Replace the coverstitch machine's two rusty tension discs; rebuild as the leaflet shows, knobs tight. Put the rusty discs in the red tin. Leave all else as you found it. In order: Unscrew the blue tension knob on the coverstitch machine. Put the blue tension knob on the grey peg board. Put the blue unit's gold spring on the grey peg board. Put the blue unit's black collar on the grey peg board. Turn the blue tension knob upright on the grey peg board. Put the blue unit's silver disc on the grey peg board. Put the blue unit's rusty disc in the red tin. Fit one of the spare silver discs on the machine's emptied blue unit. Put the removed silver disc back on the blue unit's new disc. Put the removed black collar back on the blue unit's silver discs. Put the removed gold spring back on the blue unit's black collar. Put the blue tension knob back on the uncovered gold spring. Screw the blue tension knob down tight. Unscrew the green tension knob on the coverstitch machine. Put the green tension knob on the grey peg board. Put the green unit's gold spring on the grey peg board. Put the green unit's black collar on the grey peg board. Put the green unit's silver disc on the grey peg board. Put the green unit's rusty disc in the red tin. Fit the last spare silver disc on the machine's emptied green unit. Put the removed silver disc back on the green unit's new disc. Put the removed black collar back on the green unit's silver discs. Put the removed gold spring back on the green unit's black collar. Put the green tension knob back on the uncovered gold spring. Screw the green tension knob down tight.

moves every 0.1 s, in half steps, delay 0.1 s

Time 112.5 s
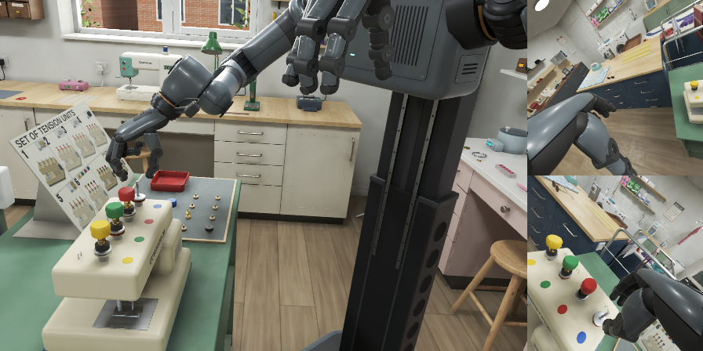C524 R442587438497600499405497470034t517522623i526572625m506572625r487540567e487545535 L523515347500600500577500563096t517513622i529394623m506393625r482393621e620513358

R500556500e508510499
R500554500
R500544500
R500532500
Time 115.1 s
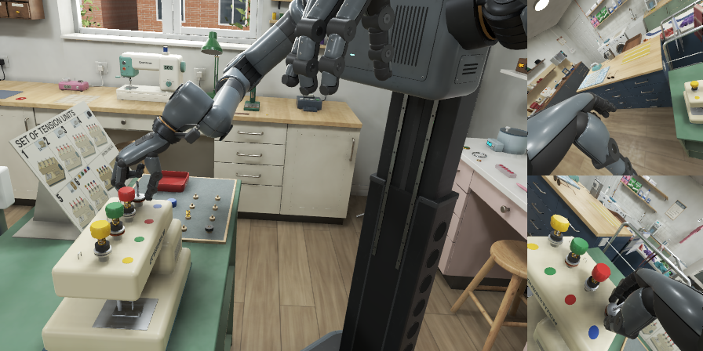C524 R442598438497600499404497470020t517528623i525566625m506565625r487540565e489547534 L523515347500600500577500563096t517513622i529394623m506393625r482393621e620513358

Rm500497499r500500497
Rr500500497
hold
R500492500t500506499r500501497
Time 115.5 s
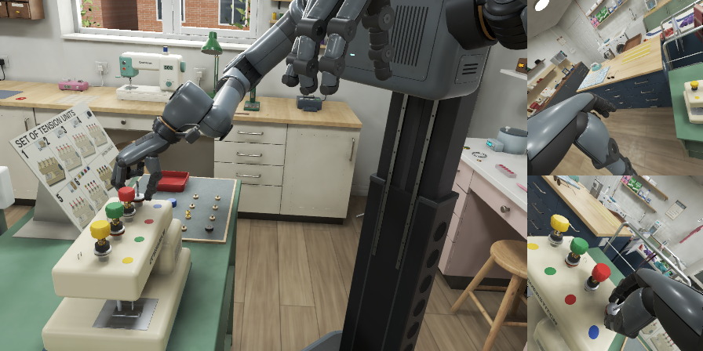C524 R442598438497600499404497470020t517528624i525566625m506565625r487540561e489547534 L523515347500600500577500563096t517513622i529394623m506393625r482393621e620513358

R500478500
R499462502i500496499
R499452502r500501498
R500448500t501507498e483482503
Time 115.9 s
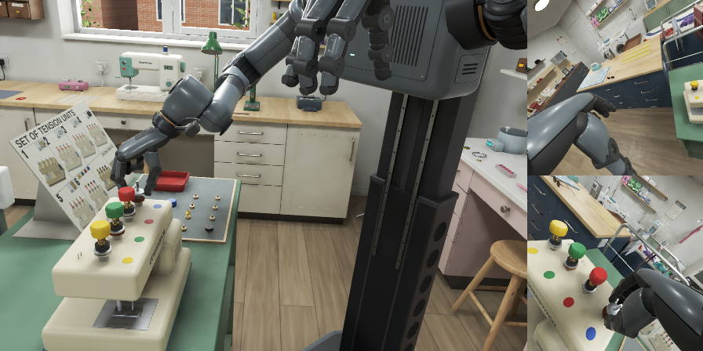C524 R442592438497600499404497471020t517528624i525566625m506565625r487541559e488546535 L523515347500600500577500563096t517513622i529394623m506393625r482393621e620513358

R500446500
R499446516
R498452545
R501470576m500497499
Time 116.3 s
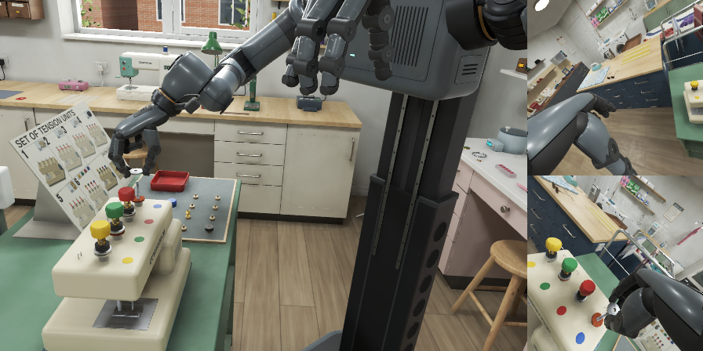C524 R442580442497600499404497471020t517529623i525566625m506565625r487542558e486541539 L523515347500600500577500563096t517513622i529394623m506393625r482393621e620513358

R503490597i500496499r500501499
R512516606 L499498504
R526542599e548468592
R539562583e554476577 L501500498
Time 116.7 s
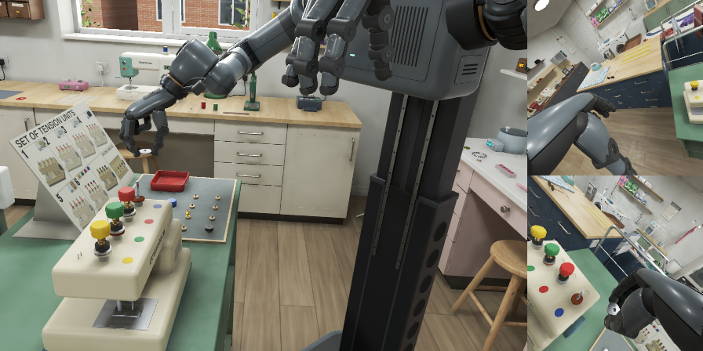C524 R444581461497600499405497470020t517529623i525566625m506565625r486543557e494535559 L523515348500600500578500563096t517513622i529394623m506393625r482393621e620513358

R548572570e555486561
R552576565e557492552
R553578564e556492546
R552578565
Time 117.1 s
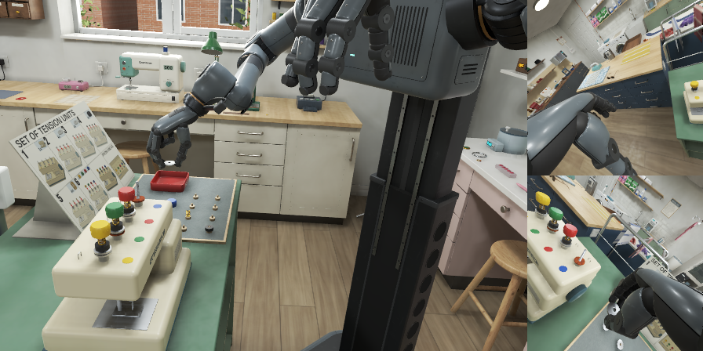C524 R454596476497600499404497471020t517529623i525566625m506565625r486543557e506532571 L523515347500600500577500563096t517513622i529394623m506393625r482393621e620513358

R551578567
R552578568
R554578567e558496526
R550578562e552500519
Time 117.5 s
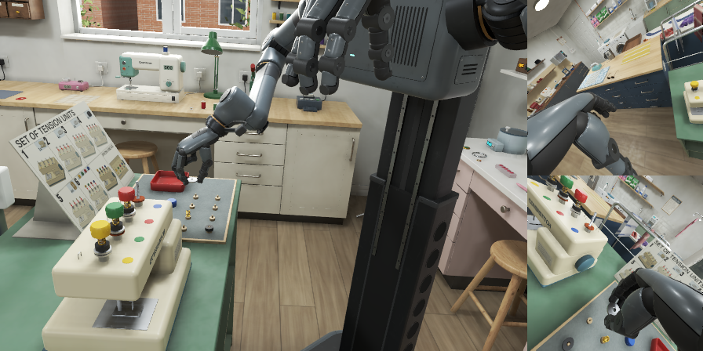C524 R466614492497600499404497471020t517529623i525566625m506565625r486543557e519531578 L523515347500600500577500563096t517513622i529394623m506393625r482393621e620513358

R546578556e552508512
R533576543e545520502
R521576527e532532488
R509566511
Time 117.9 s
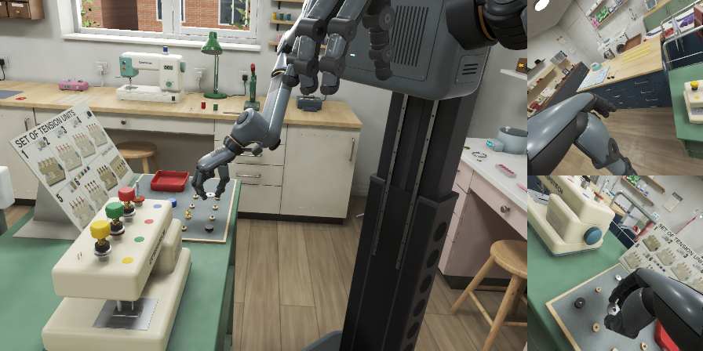C524 R474629501497600499404497471020t517529623i525566625m506565625r486543557e528535579 L523515347500600500577500563096t517513622i529394623m506393625r482393621e620513358

R503550502
R500532500
R500514500
hold
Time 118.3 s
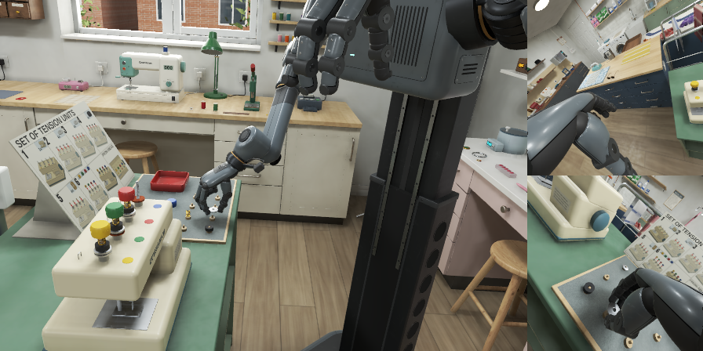C524 R474639502497600499404497471020t517529623i525566625m506565625r486543557e531540576 L523515347500600500577500563096t517513622i529394623m506393625r482393621e620513358

hold
hold
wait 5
R502508501
R502516501
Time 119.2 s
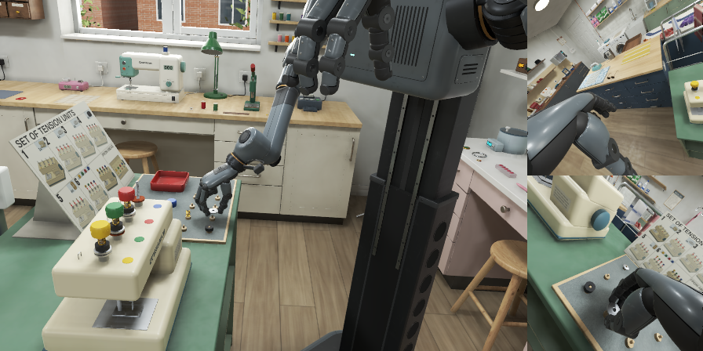C524 R474639502497600499404497471020t517529623i525566625m506565625r486543557e531540576 L523515347500600500577500563096t517513622i529394623m506393625r482393621e620513358

R499516502
R496514502
R496512502
R499512502t501505499
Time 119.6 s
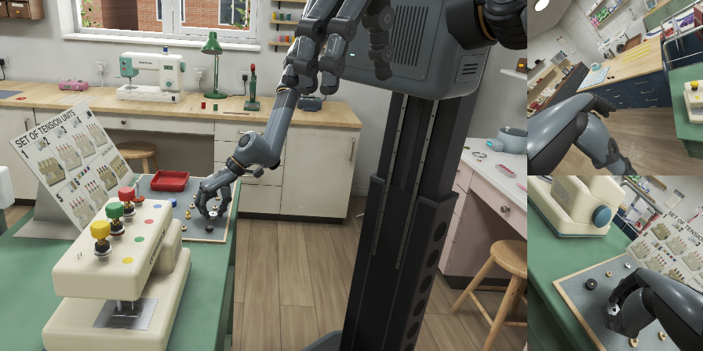C524 R474642502497600499404497471020t517529623i525566625m506565625r486543557e531542574 L523515347500600500577500563096t517513622i529394623m506393625r482393621e620513358

R500508500t500502500i500499500m500499500
Rt500499500i500501500m500501500
Rt500499500i500502500m500502500
R500500500t500498500i500502500m500502500
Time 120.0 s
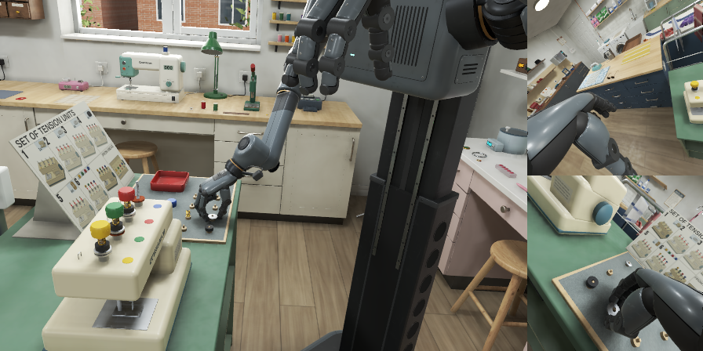C524 R474643502497600499404497471022t517527624i525567625m506566625r486543557e532543574 L523515347500600500577500563096t517513622i529394623m506393625r482393621e620513358

Rt500498500i500503500m500503500
Rt500494500i500505500m500506500r500499501
Rt500493500r500499505
Rt500493500i500503500r500497507
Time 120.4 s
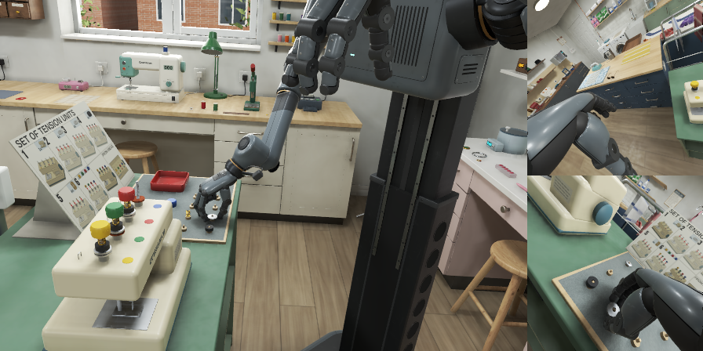C524 R474643502497600499404497471030t517524624i526571625m506571625r486542557e532543574 L523515347500600500577500563096t517513622i529394623m506393625r482393621e620513358

Rt500495500r500498507
Rt500498500r500499505
Rt500501500
hold
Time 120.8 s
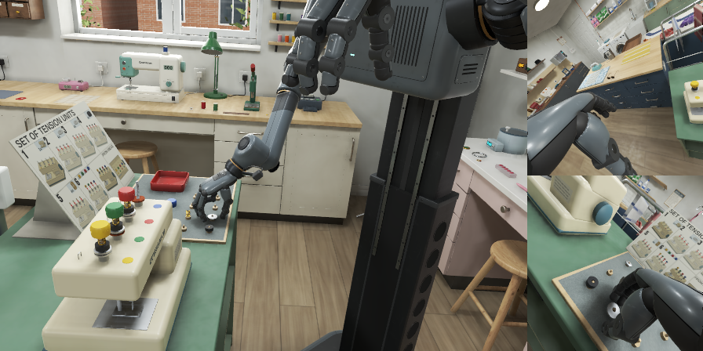C524 R474643502497600499404497471037t517519624i526573625m506573625r487540566e532543574 L523515347500600500577500563096t517513622i529394623m506393625r482393621e620513358

Rr500500501
hold
Rt500501500
hold
R500498500
R500484500
R500464500e487476515
R500436500e482458526
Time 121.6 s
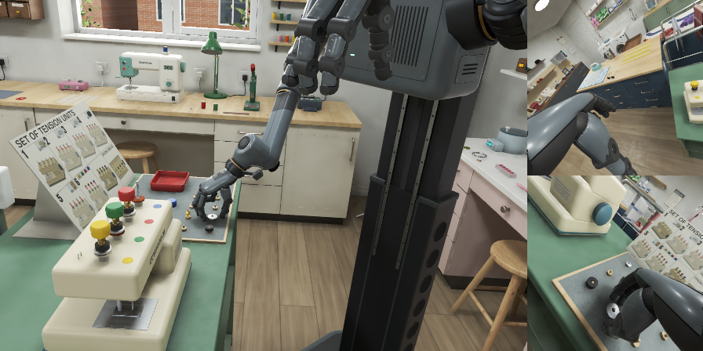C524 R474641502497600498404497471036t517520624i526573625m506573625r487540567e531540575 L523515347500600500577500563096t517513622i529394623m506393625r482393621e620513358

R498414499e478446531
R488400486e469444527
R477400470t500501500i500499500m500499500e458454515
R463408452e448472498 L500500500
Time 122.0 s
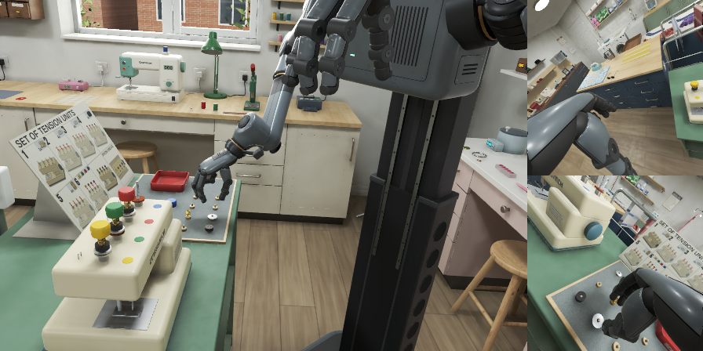C524 R472622500497600498404497471036t517520624i526573625m506573625r487540567e524529581 L523515347500600500577500563096t517513622i529394623m506393625r482393621e620513358

R453420438e441492483
R446424431e436502473
R446426431
R446426431
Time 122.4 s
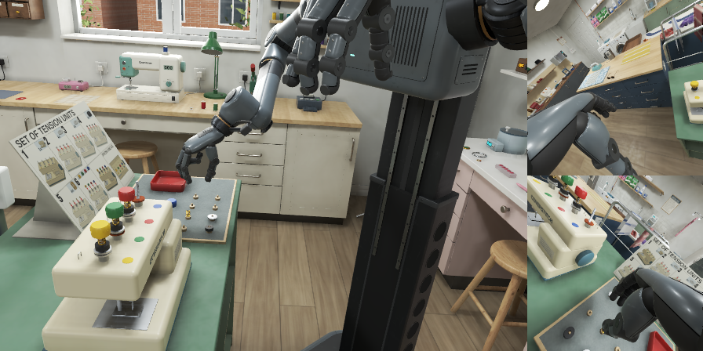C524 R462605487498600499404497471034t517521624i526572625m506572625r487540567e512529576 L523515347500600500577500563096t517513622i529394623m506393625r482393621e620513358

R446426431
R446428431
R447428429
R449432426e439512438
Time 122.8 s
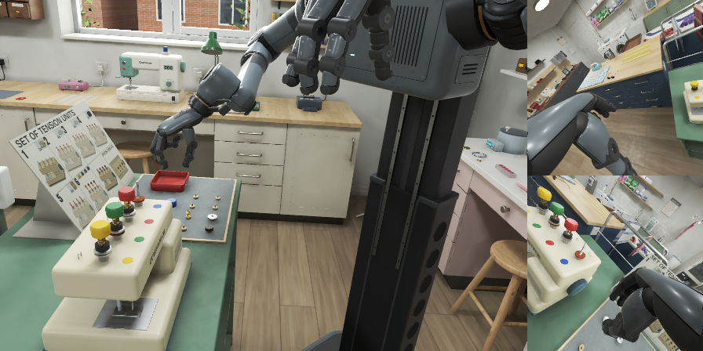C524 R451590472498600499404497471034t517521624i526572625m506572625r487540567e499532566 L523515347500600500577500563096t517513622i529394623m506393625r482393621e620513358

R454436419
R469454408
R483474398
R495496399
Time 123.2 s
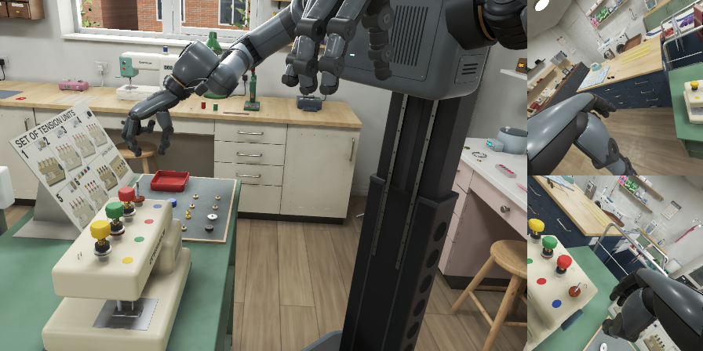C524 R442579454498600499404498471034t517521624i526572625m506572625r487540567e488538548 L523515347500600500577500563096t517513622i529394623m506393625r482393621e620513358

R500514412
R502528445
R502532477
R501522498
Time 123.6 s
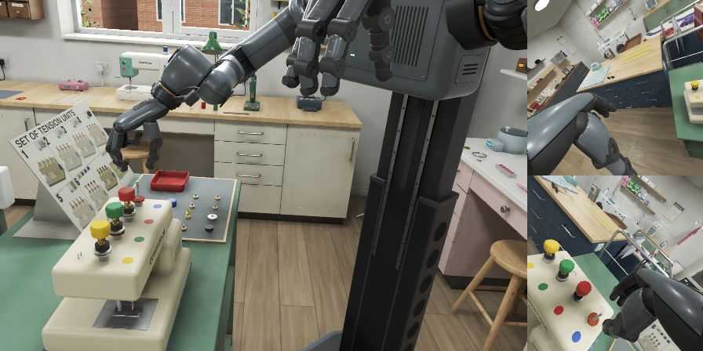C524 R442582438498600500404498470034t517521624i526572625m506572625r487540567e485543535 L523515347500600500577500563096t517513622i529394623m506393625r482393621e620513358

L499498504
hold
hold
hold
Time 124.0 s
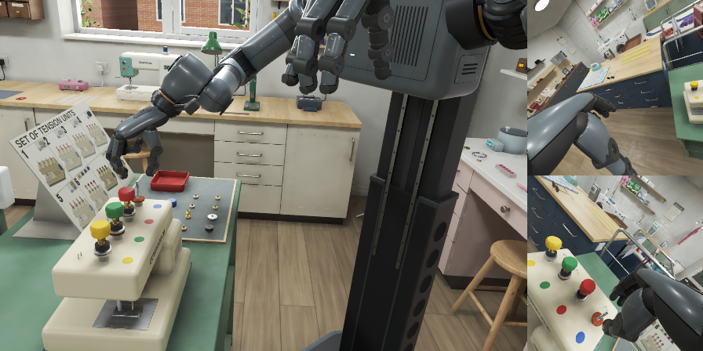C524 R442584438497600499405497470034t517521624i526572625m506572625r487540567e486543535 L523515348500600500577500563096t517513622i529394623m506393625r482393621e620513358

hold
R500500500
hold
hold
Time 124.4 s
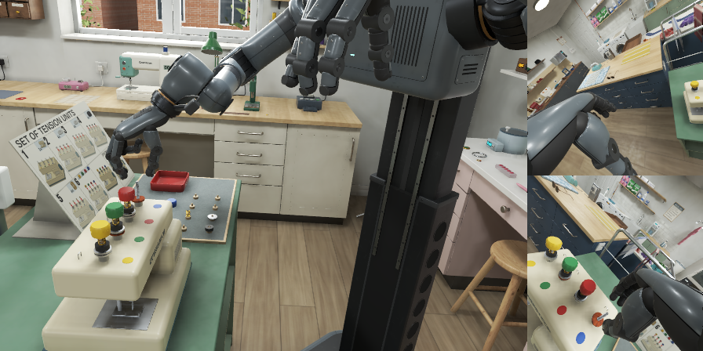C524 R442584438497600499404497470034t517521624i526572625m506572625r487540567e486543535 L523515347500600500577500563096t517513622i529394623m506393625r482393621e620513358

hold
R501510498
R501522498
R500536500e503504500
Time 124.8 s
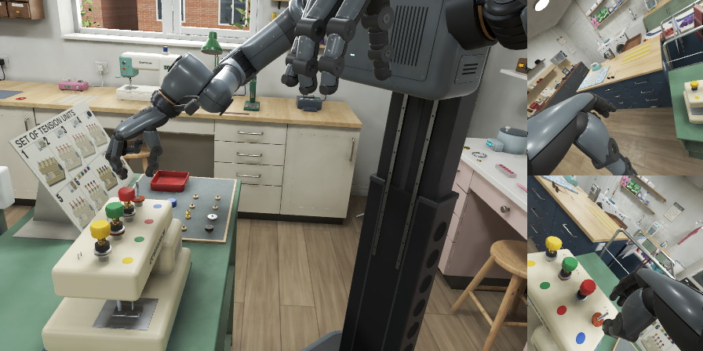C524 R442585438497600499405497470034t517521624i526572625m506572625r487540567e486544535 L523515347500600500577500563096t517513622i529394623m506393625r482393621e620513358

R499546502
R500548500
R502544501
R500534500
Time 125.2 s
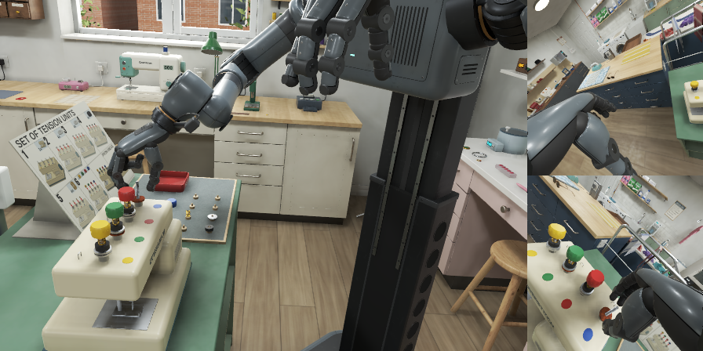C524 R442596438497600499404497471034t517521624i526572625m506572625r487540567e488546535 L523515347500600500577500563096t517513622i529394623m506393625r482393621e620513358

R501522498
R500510500
hold
hold
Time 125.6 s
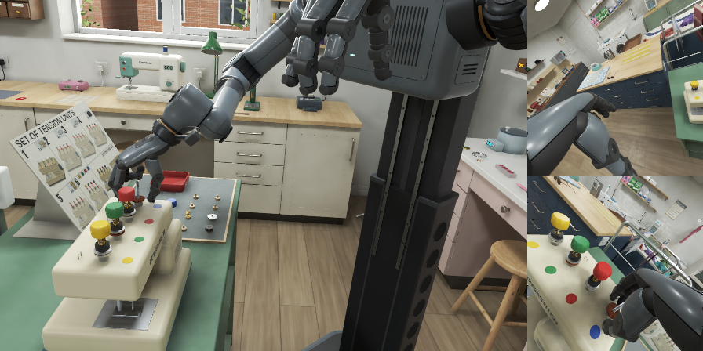C524 R442599438497600499404497471034t517521624i526572625m506572625r487540567e489547534 L523515347500600500577500563096t517513622i529394623m506393625r482393621e620513358

Rt500503500i500496500m500497500
Rt500505500i499494500m500495500
Rm500495500
Rt500505500i499494500m500495500
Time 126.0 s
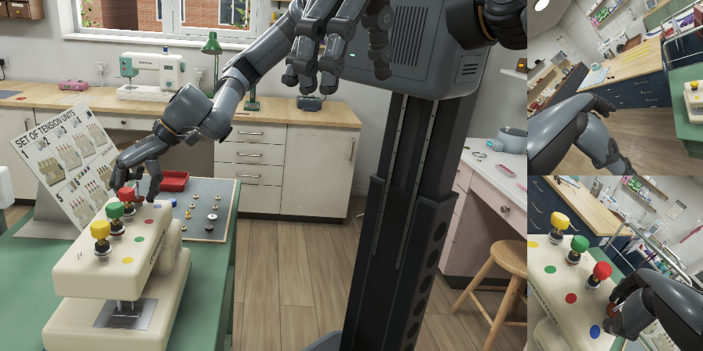C524 R442599438497600499404497471025t517525624i525567625m506568625r487540567e489547534 L523515347500600500577500563096t517513622i529394623m506393625r482393621e620513358

Rt500504500i499494500m500495500
Rt500499500i500498500m500495500
Rt500501500i500497500m500499500
Rt500506499i500496499m500499499r500500499
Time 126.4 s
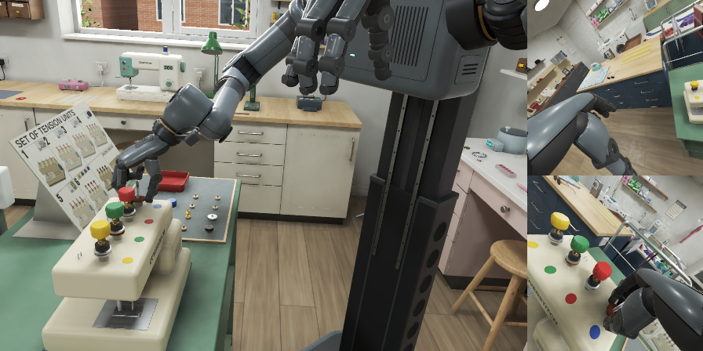C524 R442599438497600499404497471022t517525624i525564626m506564625r487540567e489547534 L523515347500600500577500563096t517513622i529394623m506393625r482393621e620513358

Rt500509498i500495498m500498498r500500497
Rt500507498
Rt501508498i500495498m500497499r500500497
Rr500500497
Rr500500497
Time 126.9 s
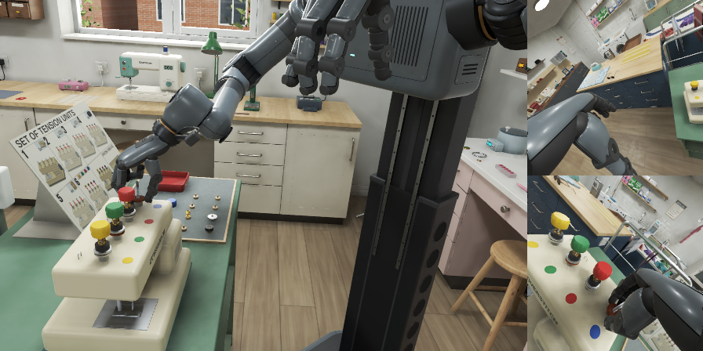C524 R442599438497600499404497470020t517527623i525564625m506564624r487540563e489547534 L523515347500600500577500563096t517513622i529394623m506393625r482393621e620513358

Ri500494499r500500497
Rm500497499r500501498
Rr500501498
hold
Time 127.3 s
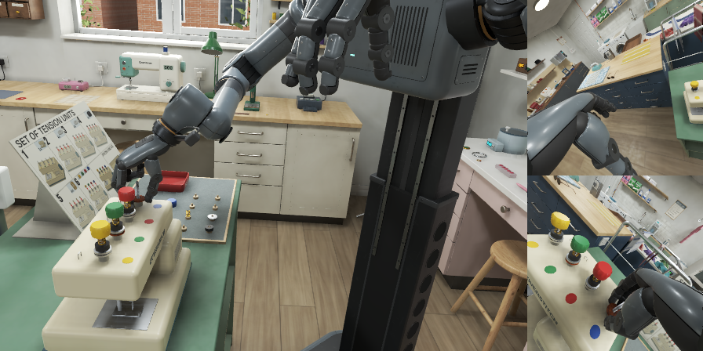C524 R442599438497600499404497470020t517527623i525564625m506564624r487541560e489547534 L523515347500600500577500563096t517513622i529394623m506393625r482393621e620513358

Rm500496499r500501498
R500500503t501508498
hold
Rt501509498
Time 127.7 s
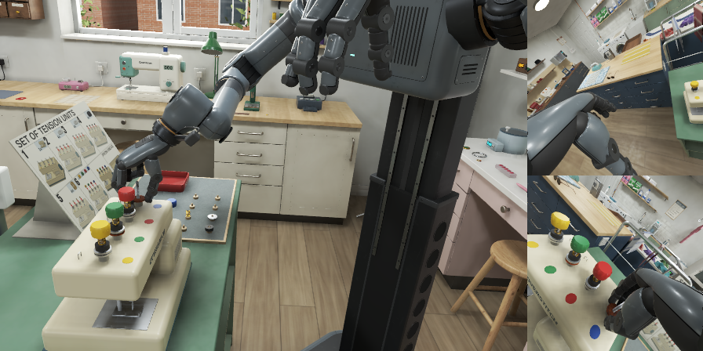C524 R442599438497600499405497470020t517527623i525564625m506563625r487542558e489547534 L523515347500600500577500563096t517513622i529394623m506393625r482393621e620513358

Ri499493498
Rr500501499
R499492502
R499478502
R500464503
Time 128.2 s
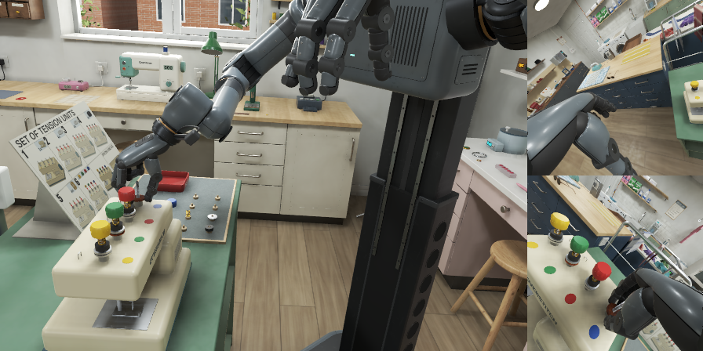C524 R442597438497600499405497470020t517527623i525564625m506563625r486543557e488546535 L523515347500600500577500563096t517513622i529394623m506393625r482393621e620513358

R502456501
R502450501e486484502
R500448503e485482504
R499446509500504500500e489484505
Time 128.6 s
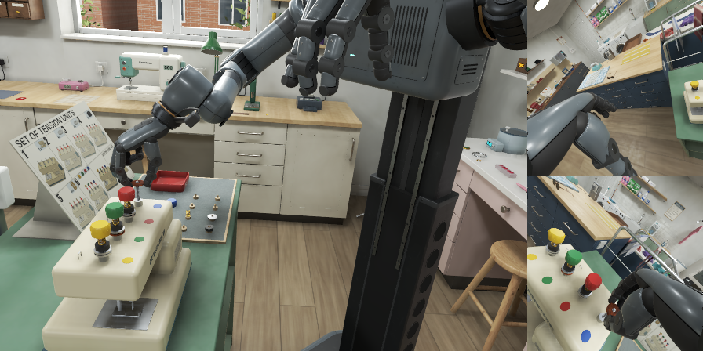C524 R442587438497600499404497471019t517527623i525564625m506563625r486543557e486543535 L523515347500600500577500563096t517513622i529394623m506393625r482393621e620513358

R501440516500508500500e491486506
R500450532500518500500
R499476550500528500500
R499496565501534498500
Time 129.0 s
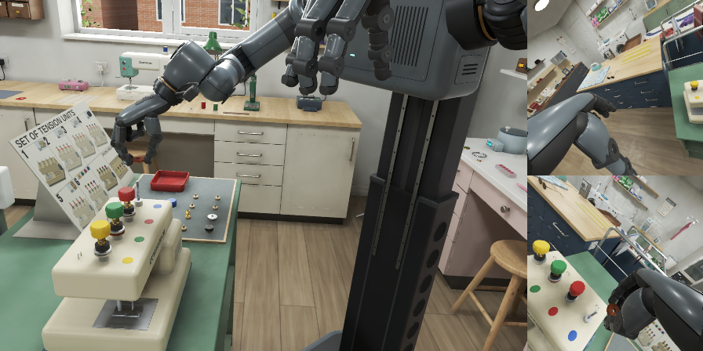C524 R442578445497600499401497483019t517527623i525564625m506563625r486543557e486542539 L523515347500600500578500563096t517513622i529394623m506393625r482393621e620513358

R497504574501538498500
R495510584500536500500
R494520593500534500500e527494555
R491530601500528500500e531486563
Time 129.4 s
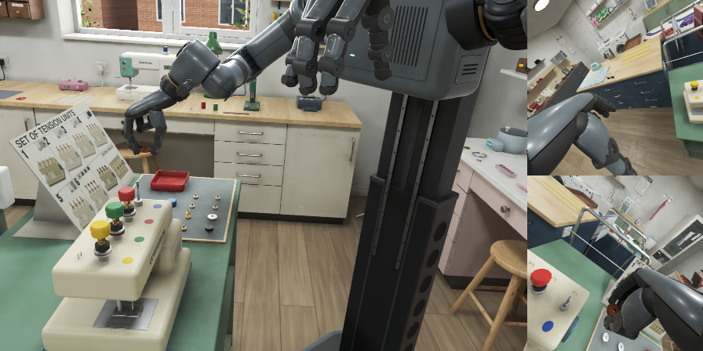C524 R440581465497600499401497512019t517527623i525563625m506563625r486543557e491542548 L523515347500600500577500563096t517513622i529394623m506393625r482393621e620513358

R488540601502520501500e537482565
R486546600503516500500e540480565
R485546599501514498500e539478559
R485546599500514500500e540476557
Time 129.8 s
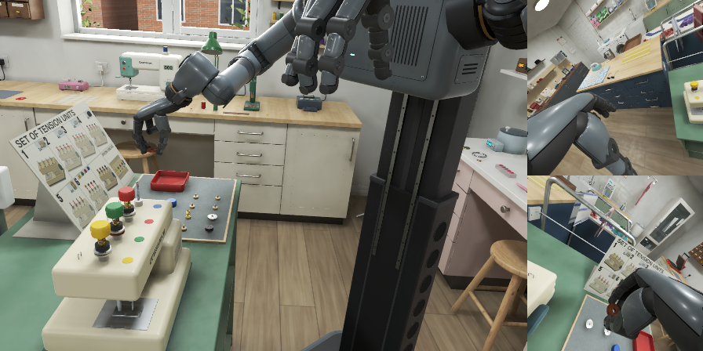C524 R438589484498600500403498523019t517527623i525563625m506563625r486543557e500538562 L523515348500600500578500563096t517513622i529394623m506393625r482393621e620513358

R486546597502512501500e539474552
R487546598502512501500e540476545
R487546598500514500500e539478539
R486548600500514500500e535480534
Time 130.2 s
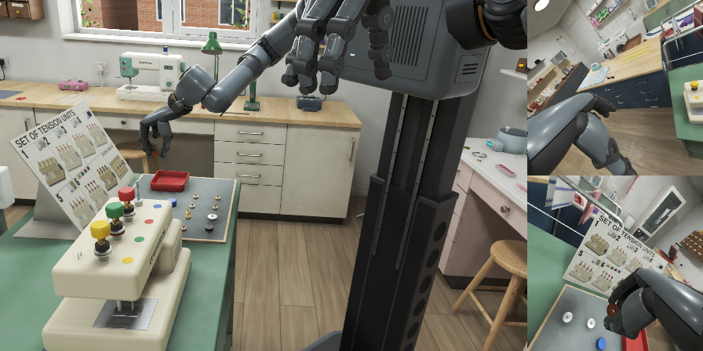C524 R435599505498600501405498532019t517527623i525563625m506563625r486543557e508532572 L523515347500600500577500563096t517513622i529394623m506393625r482393621e620513358

R485546599502512501500e533482530
R486546597502512501500e530486523
R487546598500514500500e528488519
R487548598500514500500e526494516
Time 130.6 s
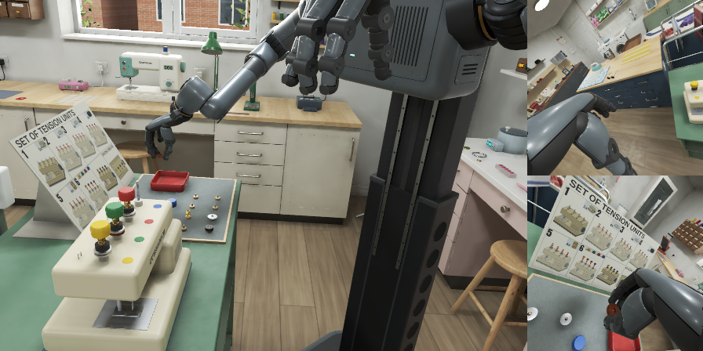C524 R432610529498600501409498542019t517527623i525563625m506563625r486543557e515529577 L523515347500600500577500563096t517513622i529394623m506393625r482393621e620513358

R487546598502512501500e522498510
R487548596502512501500e518504505
R488552587500512500500e514510500
R491556565500510500500e509522491
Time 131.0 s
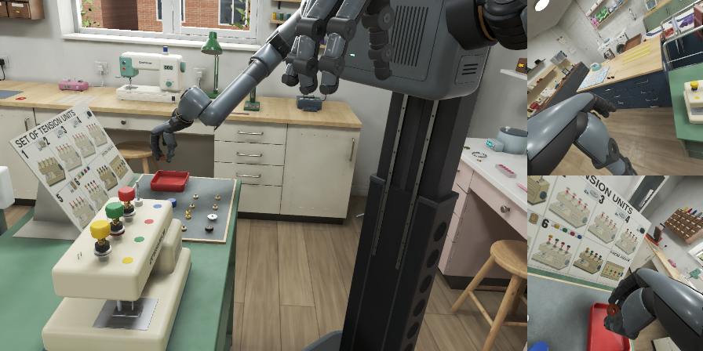C524 R429620547498600501413498549019t517527623i525563625m506563625r486543557e518530579 L523515348500600500577500563096t517513622i529394623m506393625r482393621e620513358

R495562538e505534482
R499560516e500536478
R500548503
R500530500
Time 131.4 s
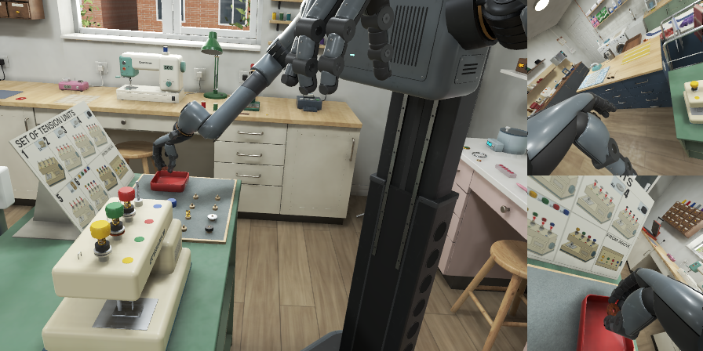C524 R428632552498600502414498551019t517527623i525563625m506563625r486543557e519536575 L523515347500600500577500563096t517513622i529394623m506393625r482393621e620513358

R501514498
hold
hold
hold
hold
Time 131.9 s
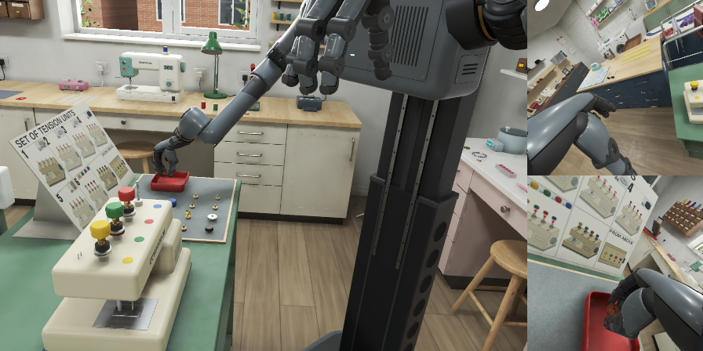C524 R428634552498600502414497551019t517527623i525563625m506563625r486543557e519538574 L523515347500600500577500563096t517513622i529394623m506393625r482393621e620513358

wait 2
R503510502
R504520505
R507528505
R507532505
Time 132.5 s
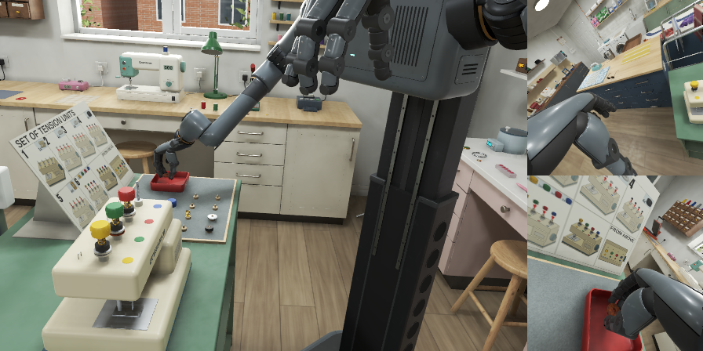C524 R429637553498600502414497551019t517527623i525563625m506563625r486543557e519540572 L523515347500600500577500563096t517513622i529394623m506393625r482393621e620513358

R505530503
R502522501t500506499i500495499m500497499
R500510500t500502500i500498500m500499500
R500504500t500499500i500501500m500501500
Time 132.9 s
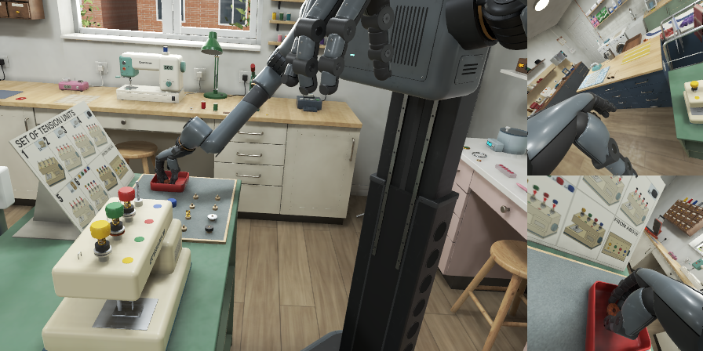C524 R430642553498600502414497551020t517526624i525564625m506563625r486543557e519543570 L523515347500600500577500563096t517513622i529394623m506393625r482393621e620513358

Ri500502500m500502500
Rt500499500i500502500m500502500
Rt500498500i500502500m500503500
Rt500494500i501507500m500507500r500499501
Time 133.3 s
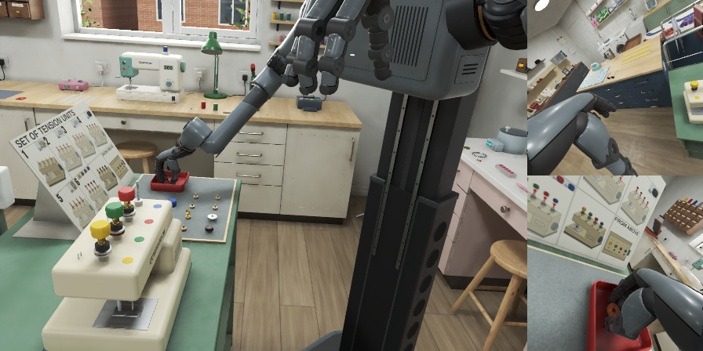C524 R430642553498600502414497551025t517524624i525566625m506567625r486543557e519543570 L523515347500600500577500563096t517513622i529394623m506393625r482393621e620513358

Ri501508500m500507500r500499505
Rt500497500r500497507
Ri500502499r500498507
Rr500499505
